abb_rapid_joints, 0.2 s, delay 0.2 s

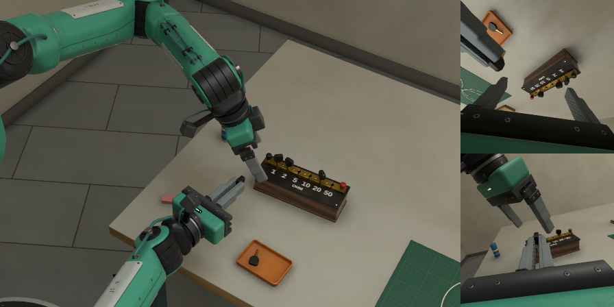R joints 69 0 -101 88 -48 -23 -61, 516 331 963, 32 95 -1, 95 -32 0, 7. L joints 38 70 -35 124 58 -91 69, 529 418 970, 38 15 -91, -45 89 -4, 100. Torso joints 632. Camera 815 -474 1942, -25 65 -72, 92 38 2
T_ROB_R: MoveAbsJ [69.0,0.0,-101.1,88.0,-47.8,-23.1,-61.4], vmax, fine, tool0;
T_ROB_R: g_MoveTo 6.7;
T_ROB_L: MoveAbsJ [38.3,70.4,-35.3,123.6,57.5,-91.5,69.2], vmax, fine, tool0;
T_ROB_L: g_MoveTo 99.9;
Set_torso [631.6];

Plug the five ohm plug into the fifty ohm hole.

T_ROB_R: MoveAbsJ [67.2,-4.5,-106.0,89.5,-35.9,-46.3,-72.7], vmax, fine, tool0;
T_ROB_R: g_MoveTo 0.0;
T_ROB_L: MoveAbsJ [50.5,60.0,-42.6,122.9,61.4,-109.5,89.7], vmax, fine, tool0;
